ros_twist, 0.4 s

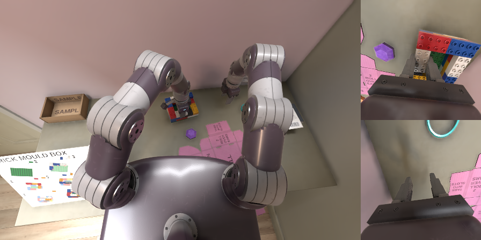R 536 -256 69, 0 0 -100, -96 -29 0, 46. L 449 -6 63, 1 -1 -100, 96 29 0, 30. Base. Head 0 63. Camera 6 -1 844, 45 0 -89, 0 -100 0

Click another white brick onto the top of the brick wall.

right_twist: {linear: {x: -0.001, y: 0.000, z: 0.000}, angular: {x: 0.00, y: 0.00, z: 0.00}}
right_gripper: {position: 0.046}
left_twist: {linear: {x: -0.001, y: 0.000, z: 0.003}, angular: {x: 0.02, y: 0.00, z: 0.02}}
left_gripper: {position: 0.046}
cmd_vel: {linear: {x: 0.000, y: 0.000}, angular: {z: 0.000}}
head: {pan: 0.00, tilt: 0.00}
